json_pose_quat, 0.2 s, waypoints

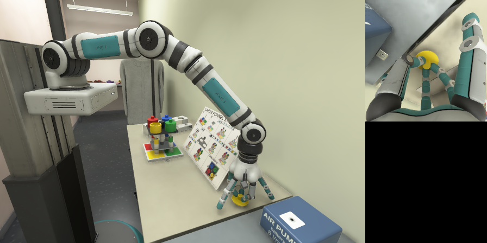R 694 -211 30, 0 0 -100, -17 99 0, 14, tips 0 -14 146, 99 -32 140, 10 13 147, -9 12 147, -100 -32 140. Base. Camera 442 -684 473, 7 94 -32, 100 -7 2
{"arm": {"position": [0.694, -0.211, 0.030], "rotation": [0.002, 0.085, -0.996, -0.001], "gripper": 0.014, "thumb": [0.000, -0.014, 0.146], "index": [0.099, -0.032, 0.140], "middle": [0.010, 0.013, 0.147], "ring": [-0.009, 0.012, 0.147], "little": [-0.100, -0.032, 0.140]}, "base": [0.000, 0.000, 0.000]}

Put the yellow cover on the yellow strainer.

{"arm": {"position": [0.694, -0.211, 0.047], "gripper": 0.000, "thumb": [0.000, -0.009, 0.144], "index": [0.095, -0.030, 0.142], "middle": [0.006, 0.008, 0.144], "ring": [-0.006, 0.008, 0.145], "little": [-0.101, -0.032, 0.139]}}
